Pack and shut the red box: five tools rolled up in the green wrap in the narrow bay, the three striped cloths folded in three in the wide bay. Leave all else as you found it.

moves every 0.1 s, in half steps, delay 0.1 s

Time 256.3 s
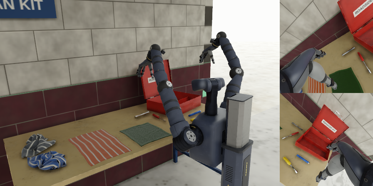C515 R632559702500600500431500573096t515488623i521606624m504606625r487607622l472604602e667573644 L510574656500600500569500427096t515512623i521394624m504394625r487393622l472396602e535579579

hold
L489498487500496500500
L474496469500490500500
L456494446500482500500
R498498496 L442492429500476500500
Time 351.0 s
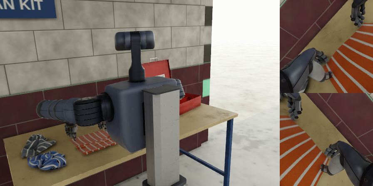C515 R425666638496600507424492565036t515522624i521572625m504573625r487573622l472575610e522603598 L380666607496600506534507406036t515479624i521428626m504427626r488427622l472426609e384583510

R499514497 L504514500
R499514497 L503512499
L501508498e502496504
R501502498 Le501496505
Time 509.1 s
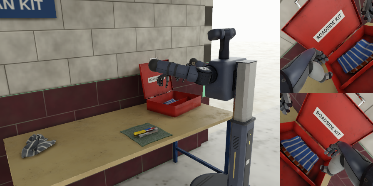C515 R591612783492600505415490552040t514519625i521574625m504575625r487575622l473577609e689601764 L548612737494599508558510419039t514480625i521426625m504426625r487425621l472424610e524553644

B500500511
B500500512
B500500513
B500500514
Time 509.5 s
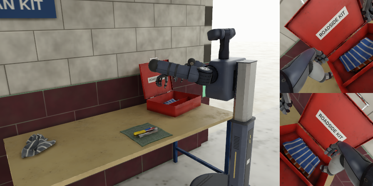C515 R587612781492600505414490549040t514519625i521574625m504575625r487575622l473577609e685601765 L545612734494599508560510421039t514480625i521426625m504426625r487425621l472424610e524553640

B500500515
B500500515
B500500516
B500500517
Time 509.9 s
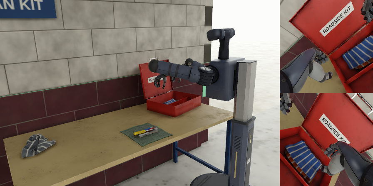C515 R580612778491600505411490545040t514519625i521574625m504575625r487575622l473577609e679601767 L541612729493599508564510424039t514480625i521426625m504426625r487425621l472424610e524553635

B500500517
B500500517
B500500518
B500500518
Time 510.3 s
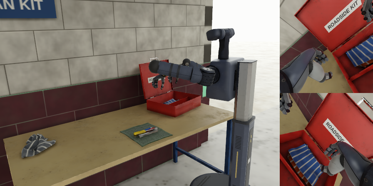C515 R573612774491600504409490541040t514519625i521574625m504575625r487575622l473577609e673601768 L536612723493599507568510427039t514480625i521426625m504426625r487425621l472424610e525553628

B500500517
B500500517
B500500517
B500500517
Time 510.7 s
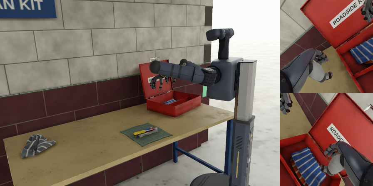C515 R566612769491600504407490536040t514519625i521574625m504575625r487575622l473577609e666601769 L532612716492599507572510431039t514480625i521426625m504426625r487425621l472424610e525553621

B500500516
B500500515
B500500513
B500500513
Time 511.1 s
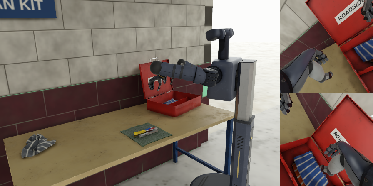C515 R559612765491600503405490531040t514519625i521574625m504575625r487575622l473577609e659601769 L528612710492599507575510434039t514480625i521426625m504426625r487425621l472424610e526553615

B500500512
B500500511
B500500509
B500500508
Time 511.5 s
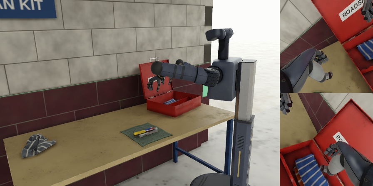C515 R555612761491600503404490528040t514519625i521574625m504575625r487575622l473577609e654601769 L526612706492599506577510437039t514480625i521426625m504426625r487425621l472424610e527553610

B500500507
B500500505
B500500504
hold
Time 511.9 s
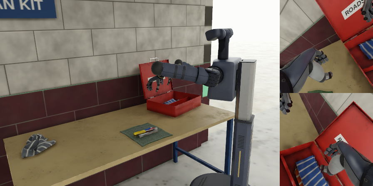C515 R553612760491600503404490526040t514519625i521574625m504575625r487575622l473577609e652601769 L524612704492599506578510438039t514480625i521426625m504426625r487425621l472424610e528553608

hold
hold
hold
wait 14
B498500500
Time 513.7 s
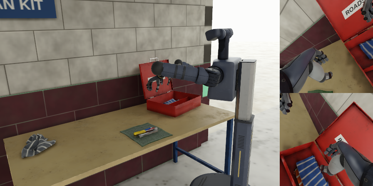C515 R553612759491600503404490526040t514519625i521574625m504575625r487575622l473577609e651601769 L524612703492599506578510439039t514480625i521426625m504426625r487425621l472424610e528553607

B488500500
B473500500
B459500499
B451500499
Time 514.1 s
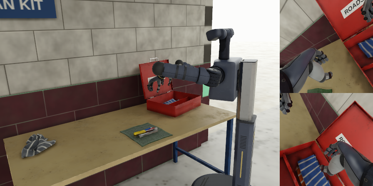C515 R556613757491600502404491526040t514519625i521574625m504575625r487575622l473577609e656601766 L527613701492600506578509439039t514480625i521426625m504426625r487425621l472424610e532553604

B448500499
B452500499
B463500499
B479500500
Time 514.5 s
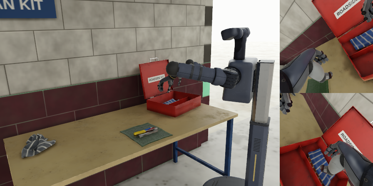C515 R577611744490599503404489526040t514519625i521574625m504575625r487575622l473577609e674601755 L549611689491599507578511438040t514480625i521426625m504426625r487425621l472424610e551553593

hold
hold
hold
hold
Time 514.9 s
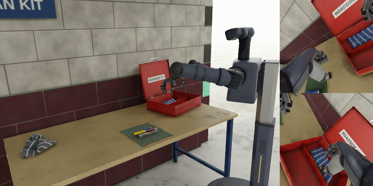C515 R580612742490600503404490526040t514519625i521574625m504575625r487575622l473577609e679601752 L552612687492599506578510438040t514480625i521425625m504426625r487425621l472424610e555553590

hold
hold
hold
hold
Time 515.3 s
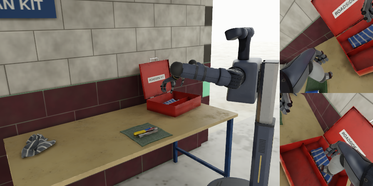C515 R580612742490599503404490526040t514519625i521574625m504575625r487575622l473577609e679601752 L552612686492599506578510438040t514480625i521426625m504426625r487425621l472424610e555553590

B500500502
B500500507
B500500516
B500500526
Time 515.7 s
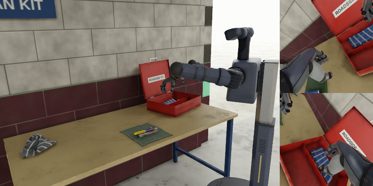C515 R579612742490600503404490525040t514519625i521574625m504575625r487575622l473577609e678601752 L551612686492599506579510439040t514480625i521425625m504426625r487425621l472424610e555553589

R498500496 L498500496 B500500535
B500500542
R498500496 B500500550
B500500557
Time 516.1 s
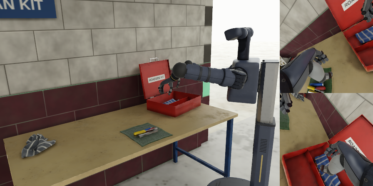C515 R568612731490600502402490516040t514519625i521574625m504575625r487575622l473577609e665601751 L545612672491599505584510447040t514480625i521425625m504426625r487425621l472424610e559553577

L499500497 B500500563
B500500568
R499498497 B500500572
B500500576
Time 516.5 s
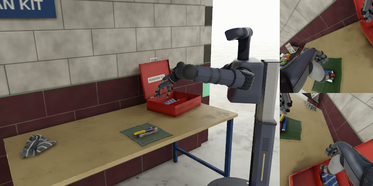C515 R549612708490600500401490497040t514519625i521574625m504575625r487575622l473577609e640601746 L538612646490599503593510464040t514480625i521425625m504426625r487425621l472424610e569553555

B500500579
B500500581
B500500582
B500500582
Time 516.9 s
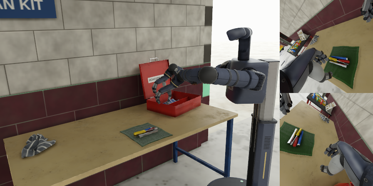C515 R532612674491600498404490474040t514519625i521574625m504575625r487575622l473577609e612601733 L536612612490599501599510487040t514480625i521425625m504426625r487425621l472424610e588553530

B500500580
B500500577
B500500574
B500500570
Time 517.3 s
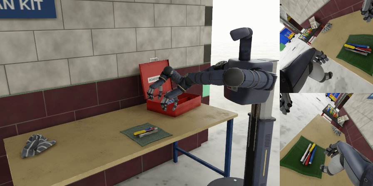C515 R523612636491600495413490451040t514519625i521574625m504575625r487575622l473577609e587601713 L542612577490599499599510511040t514480625i521425625m504426625r487425621l472424610e612553511

B500500565
B500500559
B500500552
R501500503 B500500545
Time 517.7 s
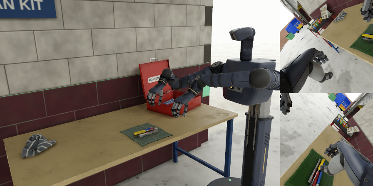C515 R523612605492600494425490435040t514519625i521574625m504575625r487575622l473577609e570601692 L554612550490599497595510530040t514480625i521425625m504426625r487425621l472424610e636553499

B500500537
B500500529
R499500502 L498500503 B500500520
R498500503 B500500511
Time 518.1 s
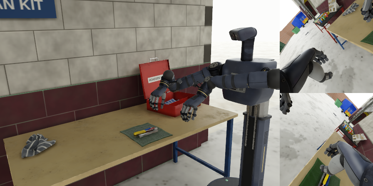C515 R526612586493600493433490427040t514519625i521574625m504575625r487575622l473577609e563601679 L563612536491599496591510541040t514480625i521426625m504426625r487425621l472424610e650553495

hold
R500500504
hold
hold
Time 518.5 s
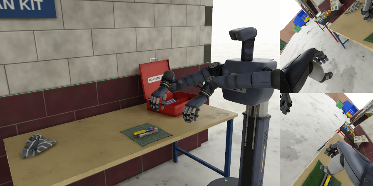C515 R527612584493600493434490425040t514519625i521574625m504575625r487575622l473577609e561601677 L564612534491599495590510543040t514480625i521425625m504426625r487425621l472424610e652553494

hold
hold
B502500500
B506500500
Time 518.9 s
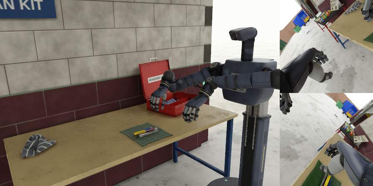C515 R527612584493600493434490425040t514519625i521574625m504575625r487575622l473577609e562601677 L564612534491599495590510543040t514480625i521425625m504426625r487425621l472424610e652553494

B510500500
B514500500
B519500500
B523500500
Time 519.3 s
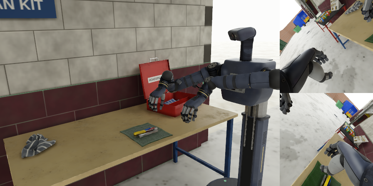C515 R523612582493599493434490425040t514519625i521574625m504575625r487575622l473577609e558601675 L561612532491599495590510543040t514480625i521425625m504426625r487425621l472424610e649553492

B527500500
B531500500
B535500500
B539500500
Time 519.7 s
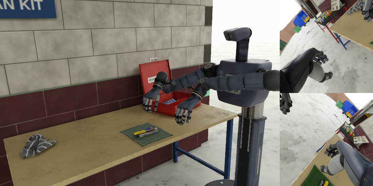C515 R514612576493599493434490425040t514519625i521574625m504575625r487575622l473577609e548601669 L551612526491599495590510543040t514480625i521425625m504426625r487425621l472424610e639553486

B543500500
B546500500
B549500500
B553500500
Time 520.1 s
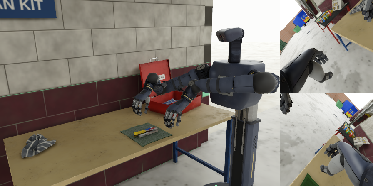C515 R498612567493600493434490425040t514519625i521574625m504575625r487575622l473577609e533601659 L536612516491599495590510543040t514480625i521425625m504426625r487425621l472424610e623553477

B556500500
B558500500
B561500500
B563500500
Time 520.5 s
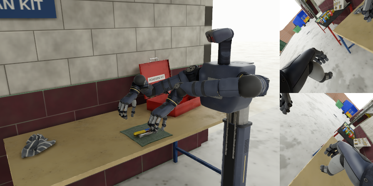C515 R477612554493600493434490425040t514519625i521574625m504575625r487575622l473577609e512601647 L515612504491599495590510543040t514480625i521425625m504426625r487425621l472424610e603553464

B565500500
B567500500
B570500500
B571500500
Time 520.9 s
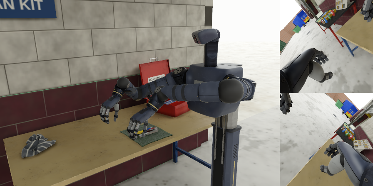C515 R453612539493600493434490425040t514519625i521574625m504575625r487575622l473577609e488601632 L491612489491599495590510543040t514480625i521425625m504426625r487425621l472424610e578553449

B572500500
B572500500
B573500500
B574500500
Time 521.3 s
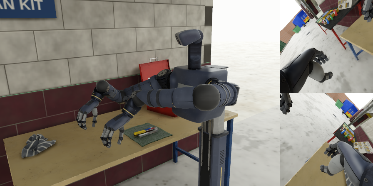C515 R426612523493600493434490425040t514519625i521574625m504575625r487575622l473577609e461601615 L464612472491599495590510543040t514480625i521425625m504426625r487425621l472424610e552553433

B574500500
B574500500
B574500500
B573500500
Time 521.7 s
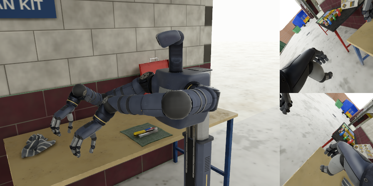C515 R398612506493600493434490425040t514519625i521574625m504575625r487575622l473577609e433601598 L436612455491599495590510543040t514480625i521425625m504426625r487425621l472424610e524553416

B572500500
B571500500
B569500500
B568500500
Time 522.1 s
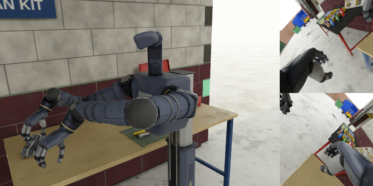C515 R371612489493600493434490425040t514519625i521574625m504575625r487575622l473577609e406601582 L409612439491599495590510543040t514480625i521425625m504426625r487425621l472424610e497553399

B566500500
B564500500
B562500500
B559500500
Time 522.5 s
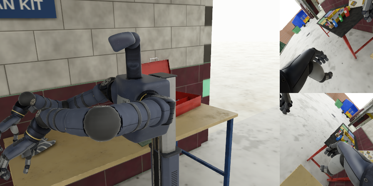C515 R346612474493600493434490425040t514519625i521574625m504575625r487575622l473577609e382601567 L384612423491599495590510543040t514480625i521425625m504426625r487425621l472424610e472553384

B556500500
B553500500
B550500500
B547500500
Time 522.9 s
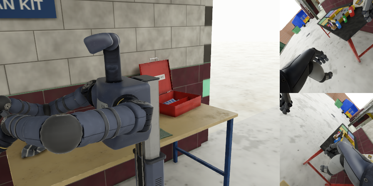C515 R325612461493600493434490425040t514519625i521574625m504575625r487575622l473577609e360601554 L363612410491599495590510543040t514480625i521425625m504426625r487425621l472424610e451553371

B544500500
B540500500
B536500500
B532500500
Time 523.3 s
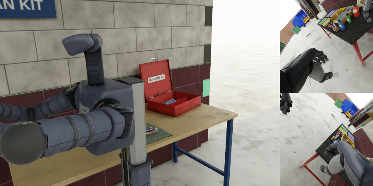C515 R309613450493600493434490425040t514519625i521574625m504575625r487575622l473577609e344601544 L346612400491599495590510543040t514480625i521425625m504426625r487425621l472424610e434553361

B528500500
B524500500
B520500500
B516500500
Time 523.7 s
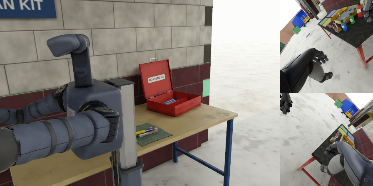C515 R298612444493600493434490425040t514519625i521574625m504575625r487575622l473577609e333601537 L335612394491599495590510543040t514480625i521425625m504426625r487425621l472424610e424553354

B511500500
B507500500
hold
hold
